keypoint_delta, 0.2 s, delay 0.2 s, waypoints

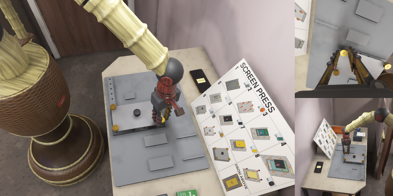R 72 716 403, 0 100 0, -84 0 -54, 32. Base. Camera 779, 1 82 58, 100 -2 0

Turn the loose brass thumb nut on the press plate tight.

R500500500475499508523499492 B500500500
